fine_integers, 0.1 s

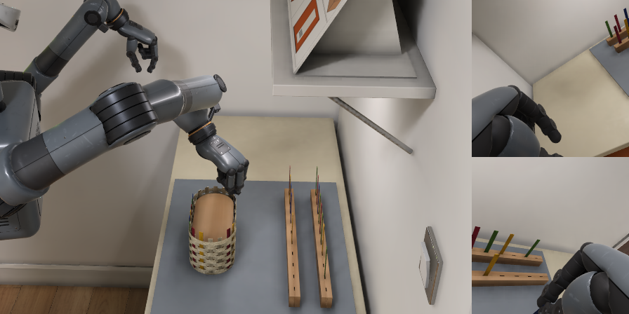R 549 -57 212, 9 -2 -100, 65 -76 7, 0, tips 16 41 123, 24 50 125, 6 45 64, -13 42 57. L 384 469 281, 0 0 -100, -100 0 0, 5, tips 17 -32 124, 25 -61 125, 6 -44 75, -13 -40 67. Base. Camera 332 -1339 1134, 14 83 -54, 99 -17 0
54921,-5699,21240,28980,10772,1140,0,1600,4050,12333,2375,5026,12484,560,4477,6400,-1348,4203,5690,38393,46942,28096,22212,-22213,6,459,1698,-3152,12379,2481,-6147,12482,560,-4374,7506,-1311,-4030,6664,0,0,0

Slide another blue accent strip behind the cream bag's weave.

54933,-5684,19128,28980,10771,1138,0,1964,5046,12020,2273,4011,12077,560,4485,6400,-1324,4124,5734,38424,46941,28081,22206,-22217,7,431,1712,-3169,12399,2522,-6164,12489,560,-4376,7518,-1316,-4031,6643,-1,0,-2
